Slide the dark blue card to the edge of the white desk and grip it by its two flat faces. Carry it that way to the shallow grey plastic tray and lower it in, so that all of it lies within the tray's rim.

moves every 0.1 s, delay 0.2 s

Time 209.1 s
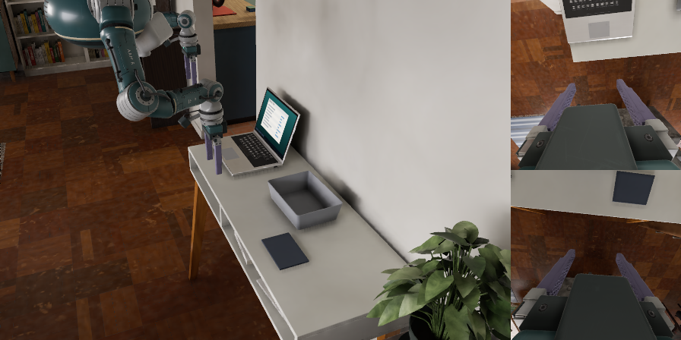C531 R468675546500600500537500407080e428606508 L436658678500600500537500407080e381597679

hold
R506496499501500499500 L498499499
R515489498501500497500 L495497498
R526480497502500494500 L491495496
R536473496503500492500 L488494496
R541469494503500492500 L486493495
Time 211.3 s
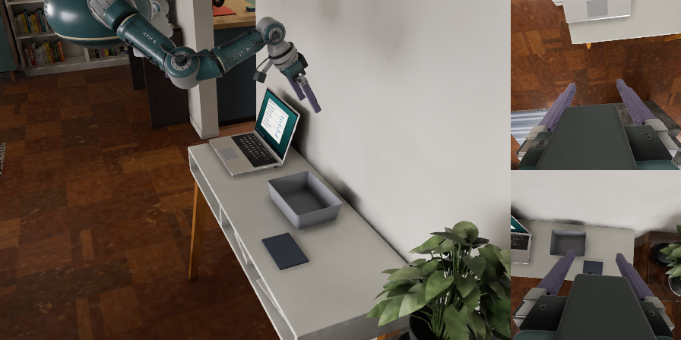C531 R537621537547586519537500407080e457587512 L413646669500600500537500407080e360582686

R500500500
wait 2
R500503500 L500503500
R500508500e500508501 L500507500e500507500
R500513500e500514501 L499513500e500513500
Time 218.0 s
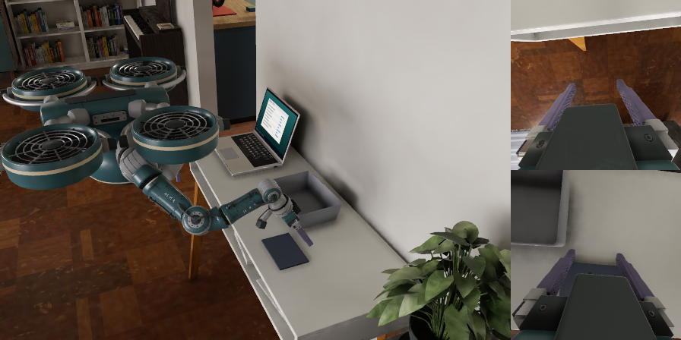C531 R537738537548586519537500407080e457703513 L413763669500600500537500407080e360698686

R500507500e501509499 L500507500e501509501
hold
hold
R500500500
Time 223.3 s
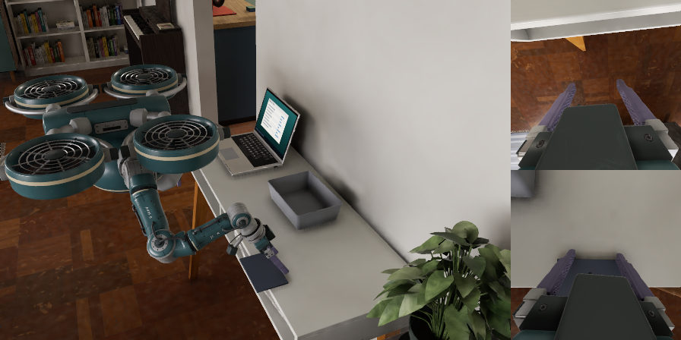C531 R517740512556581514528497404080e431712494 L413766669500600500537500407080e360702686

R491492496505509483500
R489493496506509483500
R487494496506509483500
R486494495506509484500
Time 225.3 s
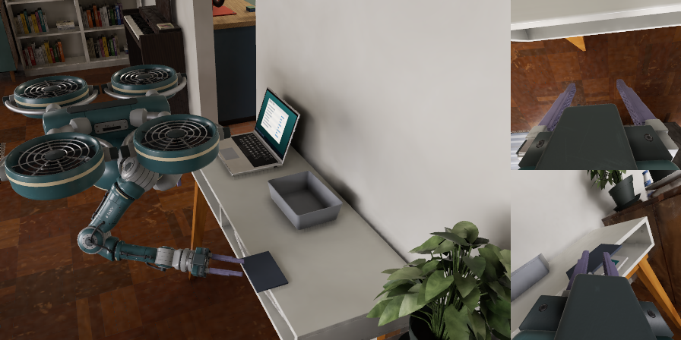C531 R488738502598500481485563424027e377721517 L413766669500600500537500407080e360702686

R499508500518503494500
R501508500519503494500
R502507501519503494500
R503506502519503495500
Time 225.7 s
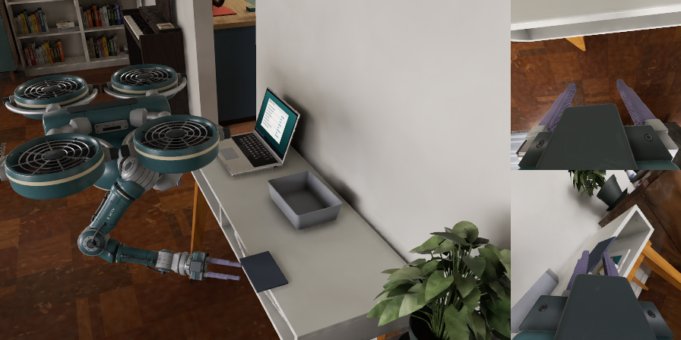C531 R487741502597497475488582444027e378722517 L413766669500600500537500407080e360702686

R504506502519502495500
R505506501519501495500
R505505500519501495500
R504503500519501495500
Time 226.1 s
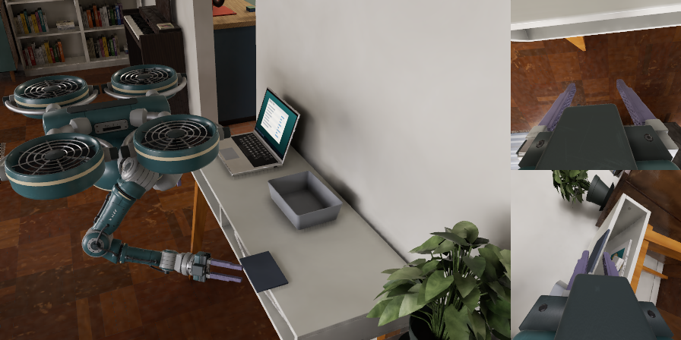C531 R489744503596497471493595468027e380724518 L413766669500600500537500407080e360702686

R505503500519501496500
R510502497514501497500
R517500495509500498500
R520500493
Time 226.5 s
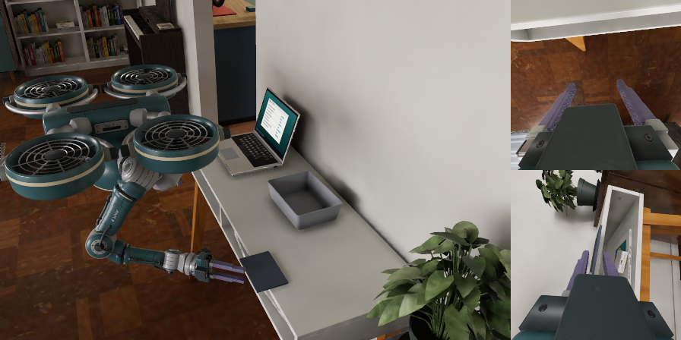C531 R491745502595499469499600495027e383726519 L413766669500600500537500407080e360702686

R520500493
R515500495
R510500496
hold
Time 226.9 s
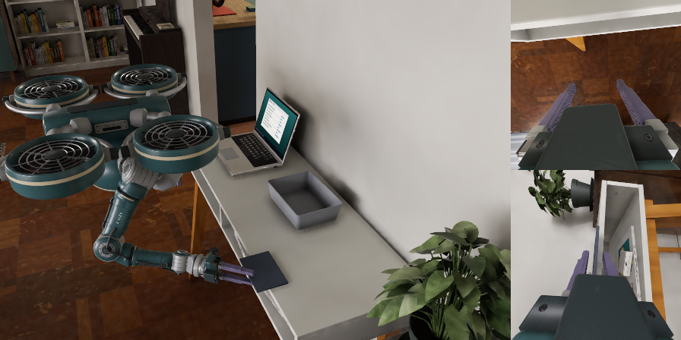C531 R499745500595500469500600500027e389730519 L413766669500600500537500407080e360702686

hold
R500500500
hold
hold
R500500500500500500474
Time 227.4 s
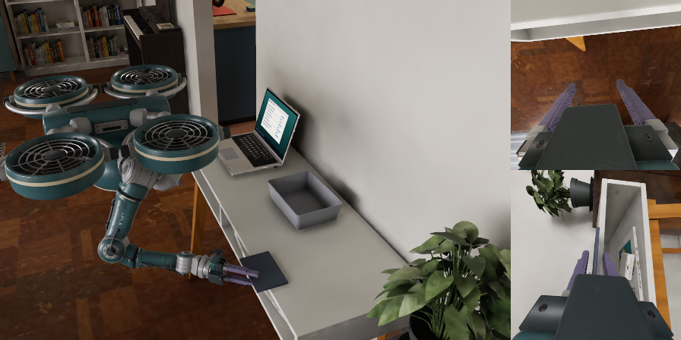C531 R501745499595500469500600500027e390730519 L413766669500600500537500407080e360702686

hold
hold
hold
hold
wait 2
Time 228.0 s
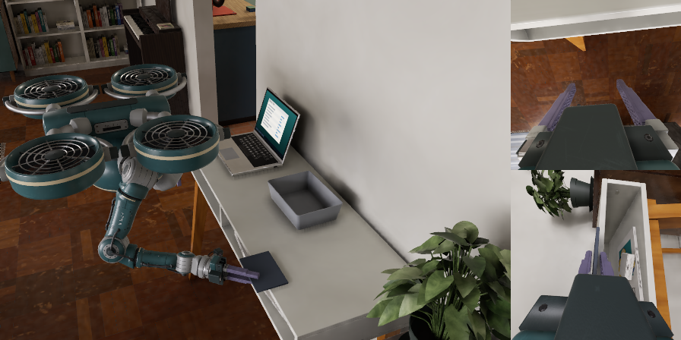C531 R501745499595500469500600500007e390730519 L413766669500600500537500407080e360702686

hold
R500495501
R500486502e496500504
R501475508499497499500
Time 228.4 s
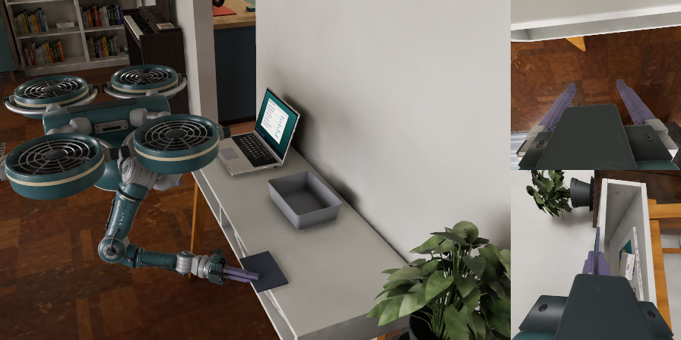C531 R501745499595500469500600500005e390730519 L413766669500600500537500407080e360702686

R504468516497491497500
R507467522496485496500
R510471525495482495500
R511475527494482496500e505493483
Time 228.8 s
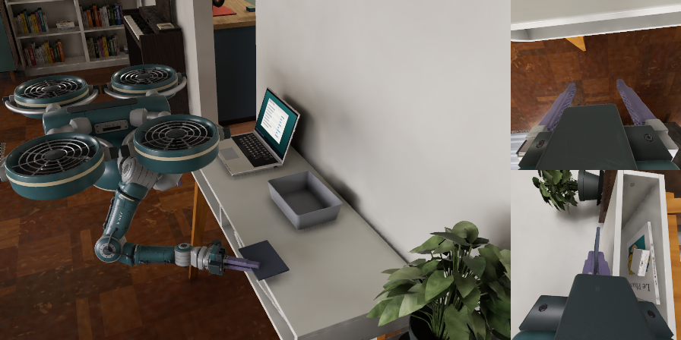C531 R502733505598496480503600497005e388728516 L413766669500600500537500407080e360702686

R511478529493482496500e510489473
R512478531493482497500e514484467
R514479534493482498500e519485469
R515479537492482498500e523488474
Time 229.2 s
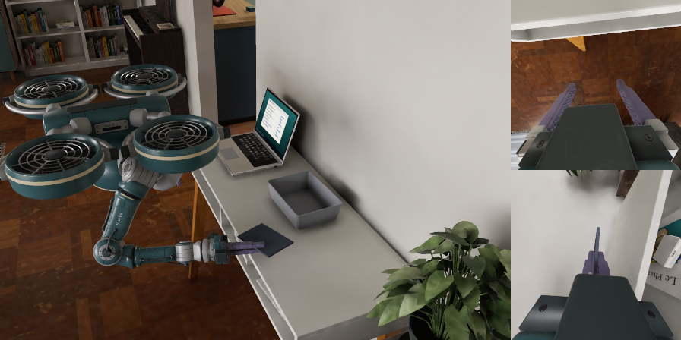C531 R506724516599490506510599490005e392724507 L413766669500600500537500407080e360702686

R515480539492482499500e525495484
R516480541491482499500e527506498
R518481542491483500500e531512506
R519483542490484501500e536509505
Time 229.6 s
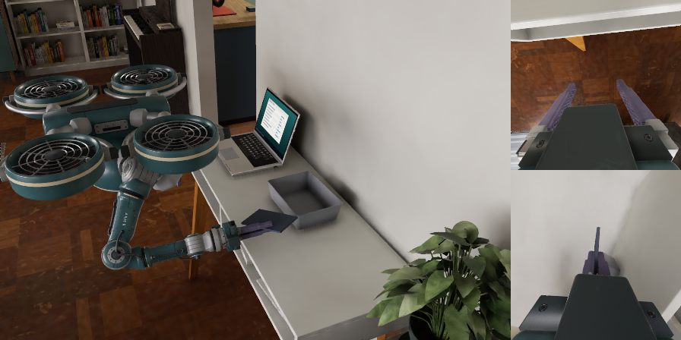C531 R513716532594491532516597481005e402722500 L413766669500600500537500407080e360702686

R519484543489484502500e542502500
R519486543488484502500
R519488543488485502500
R519489544488485503500
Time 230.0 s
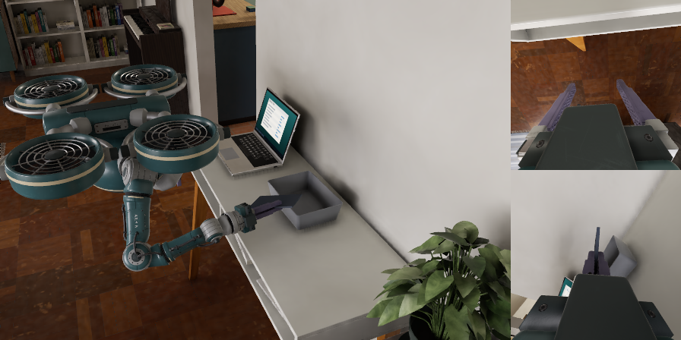C531 R520709550584499554520594471005e419724501 L413766669500600500537500407080e360702686

R519491543487486504500
R519493542486486504500
R519495539486487504500
R517496537486488504500
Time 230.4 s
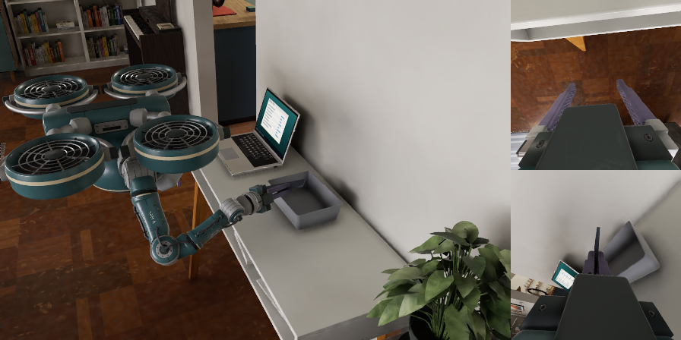C531 R528705568572514568523588458005e440716502 L413766669500600500537500407080e360702686

R517498536485488505500
R516500535485488505500
R514501533485489505500
R513503531484489505500
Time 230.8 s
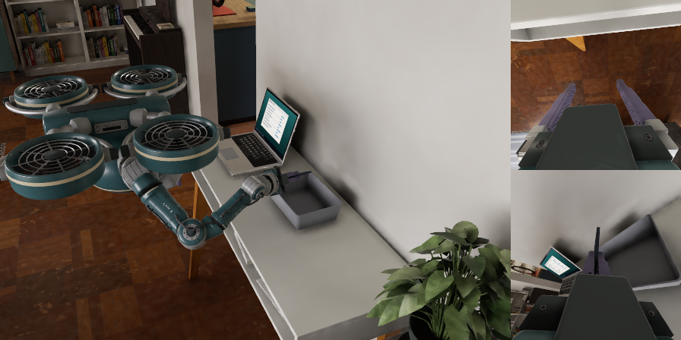C531 R535704583558533575526579445005e457708512 L413766669500600500537500407080e360702686

R512504528483490505500
R511505525485491504500
R510506523487493504500
R508507520490495503500
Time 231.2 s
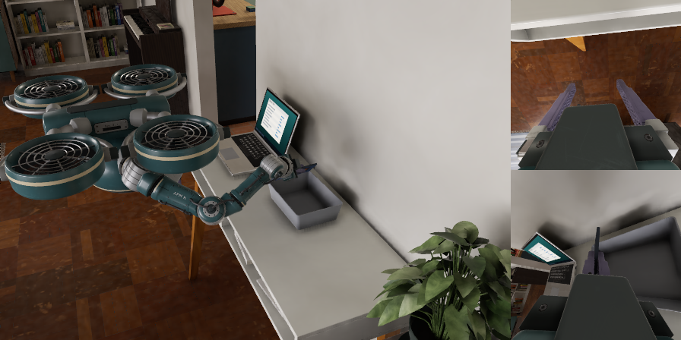C531 R540706594544553572530567432005e468697527 L413766669500600500537500407080e360702686

R507506515
R505505510498499500500
hold
hold
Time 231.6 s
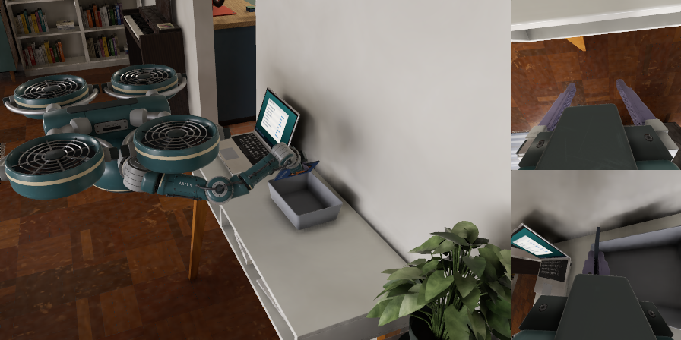C531 R543709601539560569532562428005e472691538 L413766669500600500537500407080e360702686

hold
hold
R501510499
R502521498
R502530498
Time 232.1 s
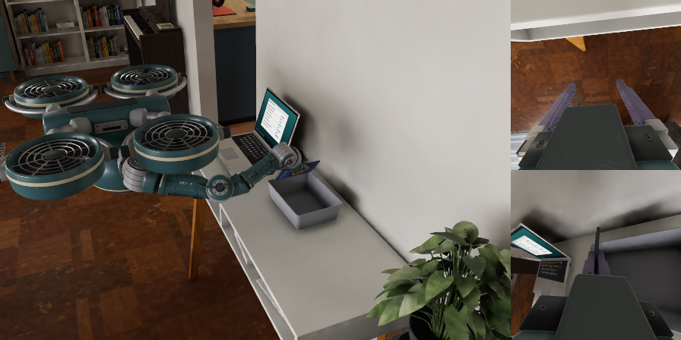C531 R543709601539560569532562428005e471691538 L413766669500600500537500407080e360702686

R501532499
R500530500
R500525500
R500519500
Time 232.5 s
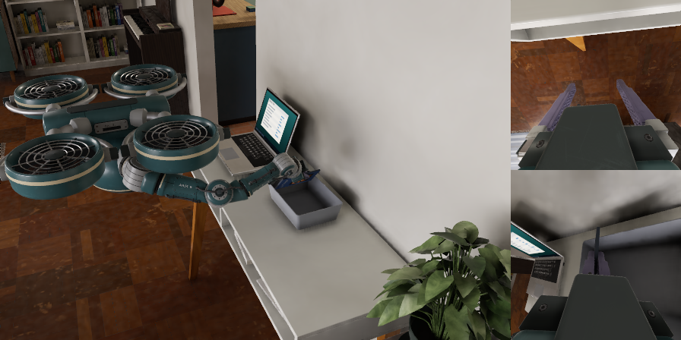C531 R544721600539560569532562428005e470697538 L413766669500600500537500407080e360702686

R500515500
R500511500
R500507500500501500540
R500503500500500500540
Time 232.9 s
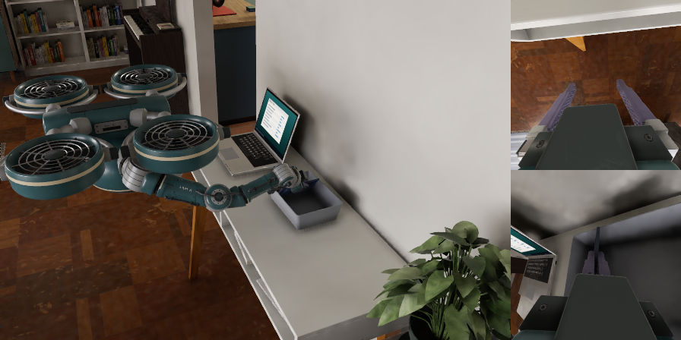C531 R544729600539560569532562428005e469700538 L413766669500600500537500407080e360702686

R500501500500500500540
R500500500500500500540
R500500500500500500540
R500500499500500500540
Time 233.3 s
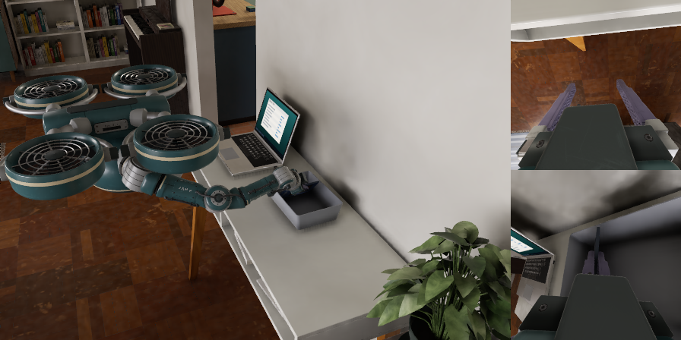C531 R544730601540560569532562428010e469700538 L413766669500600500537500407080e360702686

R500500500500500500540
R500500500500500500540
R500500500500500500539
hold
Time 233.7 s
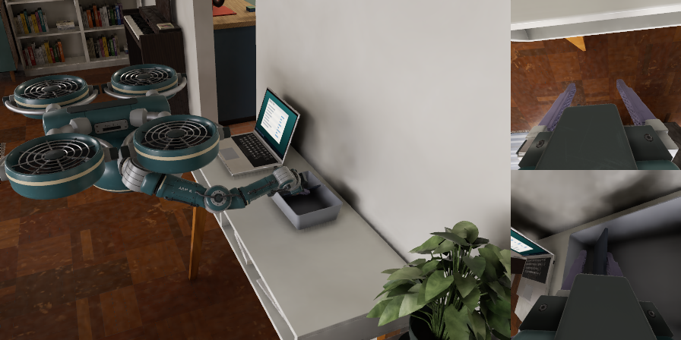C531 R544730600540560569532562428045e469700538 L413766669500600500537500407080e360702686

hold
hold
hold
hold
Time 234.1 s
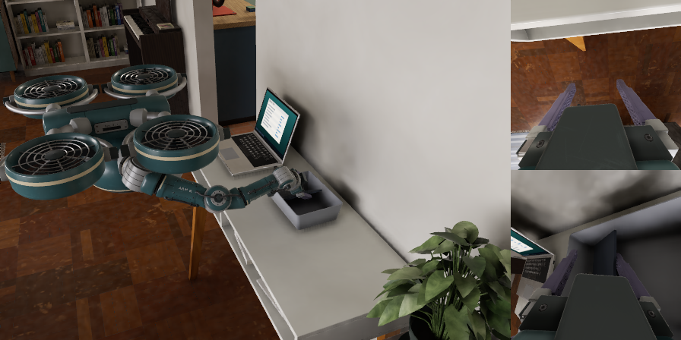C531 R544730600540560569532562428080e469700538 L413766669500600500537500407080e360702686

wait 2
R501502497
R503504494
R504506491
R504506490
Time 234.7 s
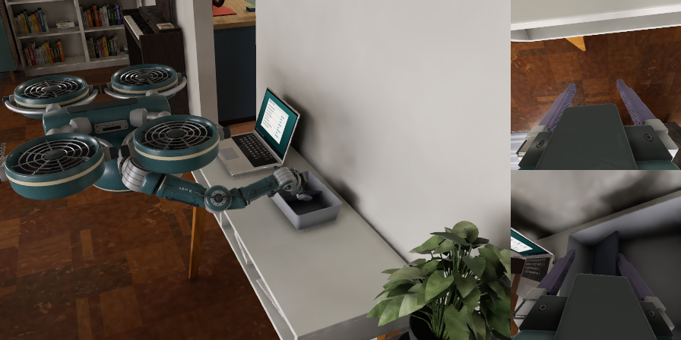C531 R544731599540560569532562428080e469700538 L413766669500600500537500407080e360702686

R505507489
R505507489
R504506490
R503503491
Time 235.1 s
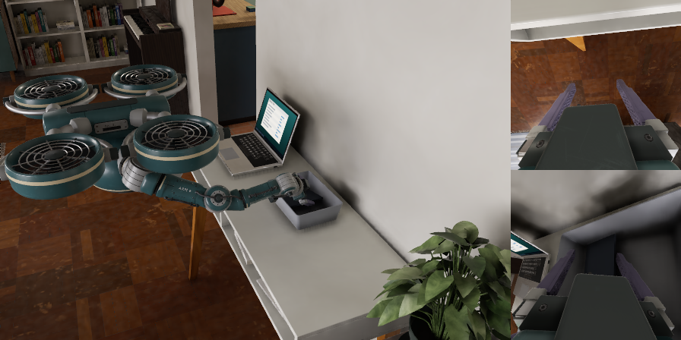C531 R546734595540560569532562428080e469699538 L413766669500600500537500407080e360702686

R500493490
R497479489
R492465485
R489454482
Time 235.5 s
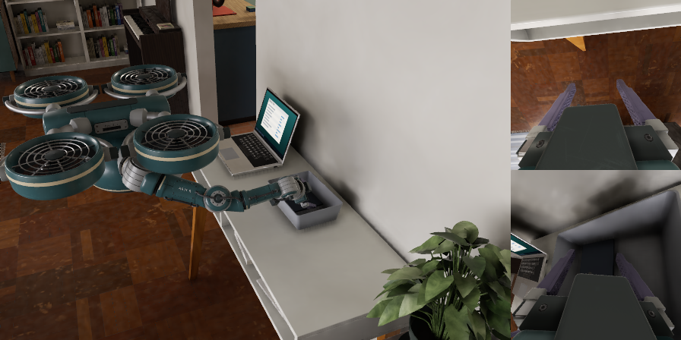C531 R546730591540560569532562428080e469699535 L413766669500600500537500407080e360702686

R487449479
R487450479
R490461484
R493474490
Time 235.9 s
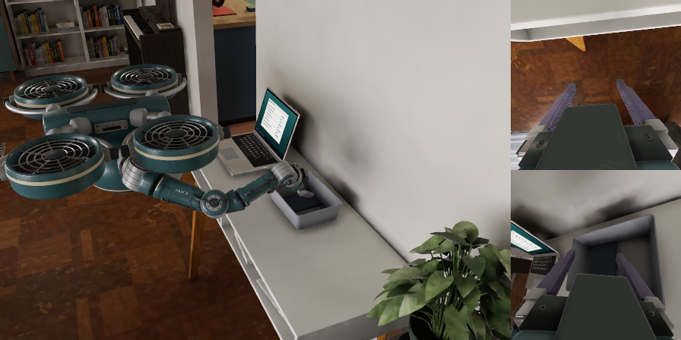C531 R542711582540560569532561428080e468695525 L413766669500600500537500407080e360702686

R496486495
hold
R500499500
hold
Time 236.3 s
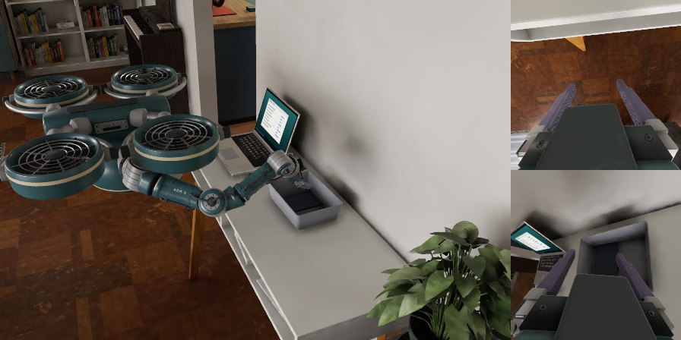C531 R540704579540560569532562428080e469692523 L413766669500600500537500407080e360702686

hold
hold
hold
hold
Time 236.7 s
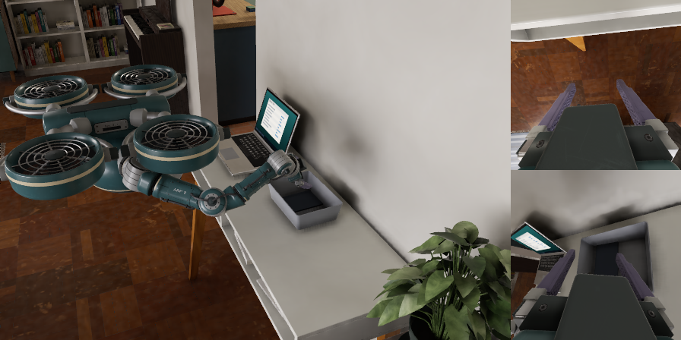C531 R540704579540560569532562428080e469692523 L413766669500600500537500407080e360702686

hold
hold
hold
hold
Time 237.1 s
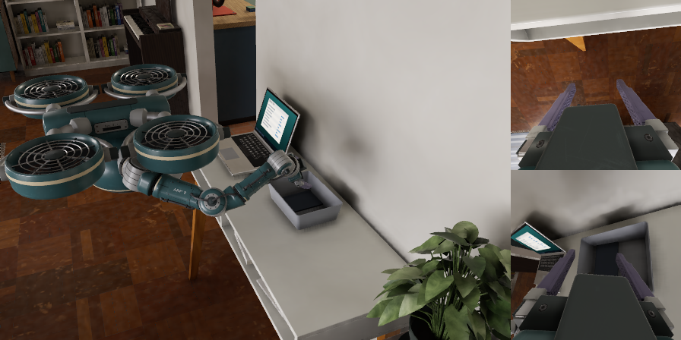C531 R540704580540560569532562428080e469692523 L413766669500600500537500407080e360702686

done
